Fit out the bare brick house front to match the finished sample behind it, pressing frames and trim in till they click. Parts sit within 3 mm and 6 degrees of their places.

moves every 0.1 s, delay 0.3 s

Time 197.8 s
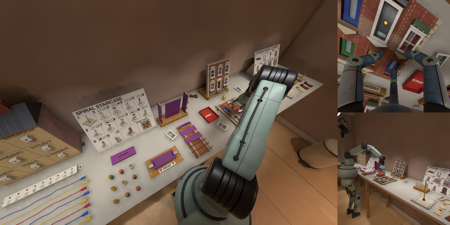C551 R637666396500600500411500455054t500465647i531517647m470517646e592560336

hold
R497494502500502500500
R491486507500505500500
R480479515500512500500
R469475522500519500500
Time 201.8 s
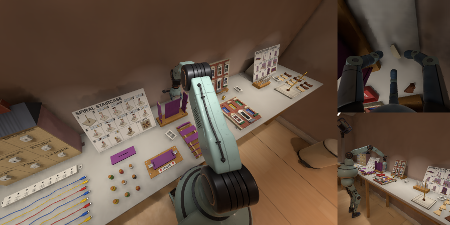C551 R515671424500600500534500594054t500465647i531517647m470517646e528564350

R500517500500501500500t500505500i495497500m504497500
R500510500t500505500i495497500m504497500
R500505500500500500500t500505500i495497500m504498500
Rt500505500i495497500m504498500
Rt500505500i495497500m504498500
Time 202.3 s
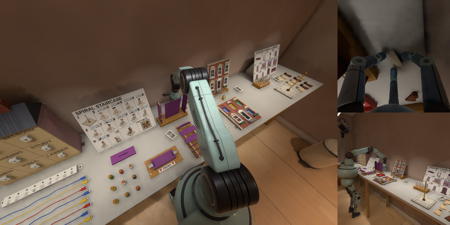C551 R515680424500600500534500594039t500473647i524514647m475514647e528570352

Rt500505500i495497500m504498500
Rt500505500i495497500m504498500
Rt500505500i495497499m504498500
Rt500501499i497498498m502499499
Rt500504498i493496496m506497497
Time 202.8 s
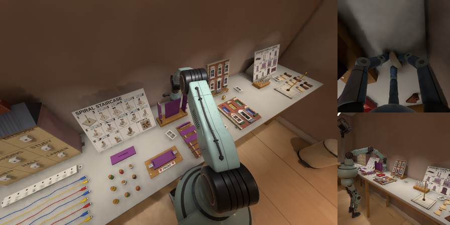C551 R515682424500600500534500594025t500480647i517510647m481511647e528571353

Rt500505497i492495495m507496496
Ri492495496
R500498500
R500491500m506498498
R500482500
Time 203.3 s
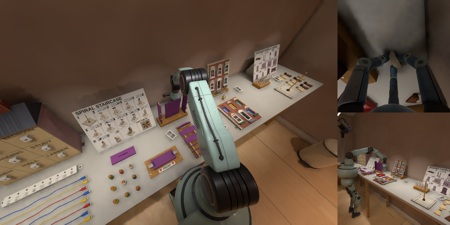C551 R515682424500600500534500594021t500482647i515509647m483509646e528571352

R500466499500499500500
R501451498500498500500
R501441497500495500500
R502439495499491500500
R503438492499486500500
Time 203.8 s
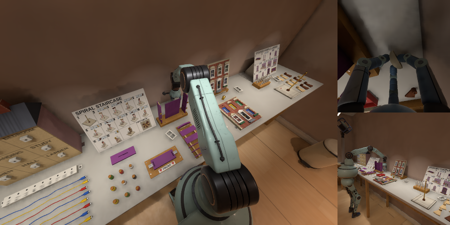C551 R515673424500600500534500594021t500482646i515509647m483509646e528565350

R504439488499481499500
R506444483499473499500
R508449480500465500500
R510461477500460500500
R510472475499457499500
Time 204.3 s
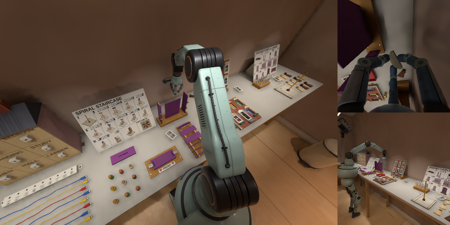C551 R516640420500600500513500599021t500482646i515509647m483509646e530545340

R509483474499456499500
R509491474499457500500
R510497475499457500500
R509501475500457499500
R509504475500457499500i493494497m507499498
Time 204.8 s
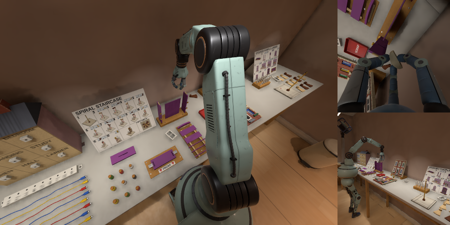C551 R521621407500600501442500581021t500482646i515509647m483509646e533529326

R509506475499457499500
R508510475499457500500
R508514474500457500500
R507521474500457500500
R505529474500457499500
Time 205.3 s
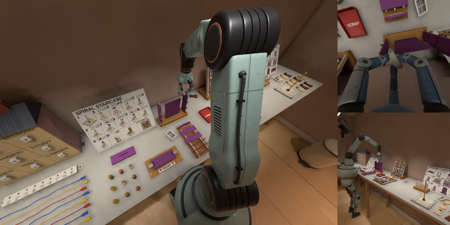C551 R526621393500600500401500512021t500482646i516509647m484510646e536521316

R503542477500461499500
R501552480500466500500m504499498
R499555483500472500500
R499551486500477500500
R499538490500485500500
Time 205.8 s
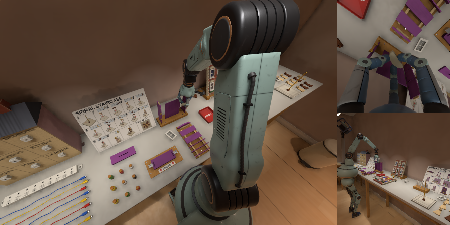C551 R529636379500600500422500437020t500482646i516509647m485509646e537519312

R499524494500492500500
R500511497
Ri491495495m503500499
R500500500501500500500
hold
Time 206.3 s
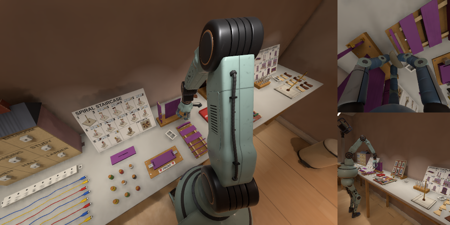C551 R529660373500600499451499413020t500482646i516509647m485509645e535526323

hold
hold
B496497500
B490491500
B483484500
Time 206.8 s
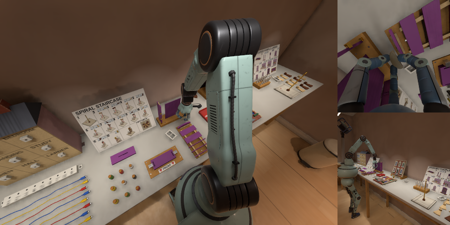C551 R529660372500600500451500413020t500483646i515509647m484509646e534526323

B477478500
B471474500
Ri492493496m503500499 B467471500
B464468499
B463466499
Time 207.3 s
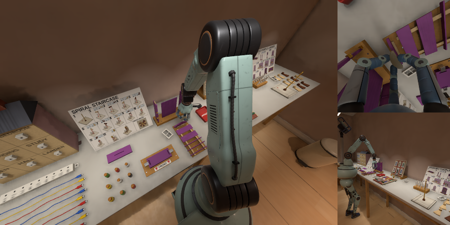C551 R529660372500600500451500413020t500483646i515509647m484509646e535526323

B462465500
B464467500
B466469500
B470473500
B475477500
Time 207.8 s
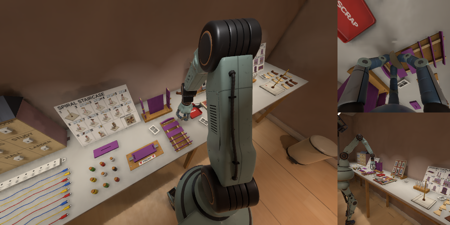C551 R528660372500600500451500413020t500482646i515509647m484509646e534526323

B481482500
Rm502501500 B487488500
B494495500
B498497500
B500493500
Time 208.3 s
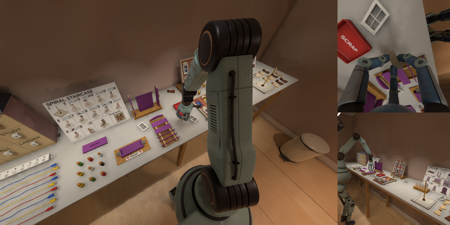C551 R528660373499600500451500413019t500482646i515509647m485509645e534526323

B500486500
Ri493492495 B500480500
B500474500
B500470499
B500467499
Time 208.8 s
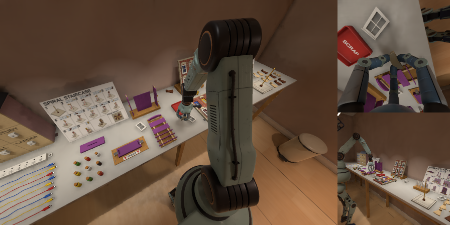C551 R529660373500600500451500413019t500482646i515509647m485509646e535526323

B499466500
B499466500
B500468500
B500471500
B500474500
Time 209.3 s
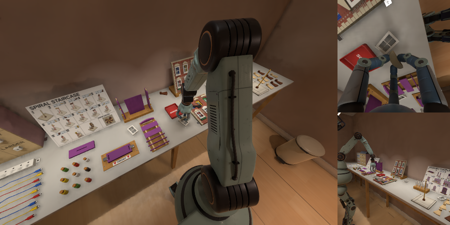C551 R529660372500600500451500413020t500482646i516509647m484509646e535526323

B500479500
B500484500
B500491500
hold
hold
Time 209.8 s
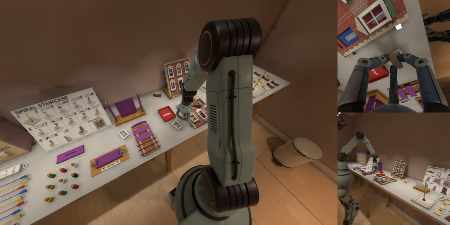C551 R528660372500600500451500413020t500482646i516508647m484509646e534526323

hold
hold
hold
R500498506
R500496513
